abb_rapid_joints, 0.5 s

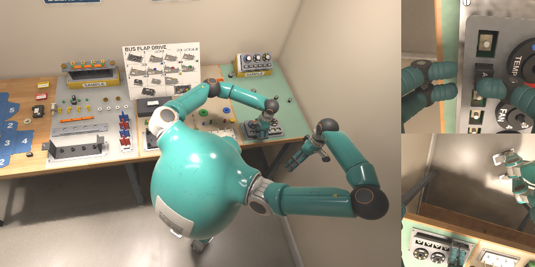R joints 2 133 20 126 -49 74 62, 289 -300 244, -1 0 -100, -93 36 0, 126, tips 0 -75 146, 12 74 147, -12 74 147. L joints 88 18 -72 78 -100 88 124, 444 -66 40, 2 0 -100, 68 73 1, 16, tips 0 16 123, 12 -17 131, -12 -17 130. Torso joints 485. Base. Camera -443 -192 1217, 49 26 -83, 58 -81 8
T_ROB_R: MoveAbsJ [1.5,132.7,19.8,126.3,-48.7,74.3,61.8], vmax, fine, tool0;
T_ROB_R: g_MoveTo 126.1;
T_ROB_R: Set_thumb [0.0,-74.9,145.6];
T_ROB_R: Set_index [11.5,73.6,146.7];
T_ROB_R: Set_middle [-11.5,73.6,146.7];
T_ROB_L: MoveAbsJ [88.2,18.2,-72.5,78.4,-99.6,88.2,124.0], vmax, fine, tool0;
T_ROB_L: g_MoveTo 15.7;
T_ROB_L: Set_thumb [0.0,15.7,122.9];
T_ROB_L: Set_index [11.5,-17.2,130.5];
T_ROB_L: Set_middle [-11.5,-17.0,130.2];
Set_torso [485.1];
Set_base [0.0,0.0,0.0];

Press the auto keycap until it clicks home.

T_ROB_R: MoveAbsJ [3.0,132.3,19.7,126.5,-48.7,75.0,62.3], vmax, fine, tool0;
T_ROB_L: MoveAbsJ [89.2,20.3,-71.2,81.4,-97.8,89.7,125.7], vmax, fine, tool0;
T_ROB_L: g_MoveTo 24.8;
T_ROB_L: Set_thumb [0.0,25.5,137.9];
T_ROB_L: Set_index [11.5,-16.9,130.4];
T_ROB_L: Set_middle [-11.5,-16.6,130.2];
Set_torso [483.6];
Set_base [0.1,-0.2,0.0];
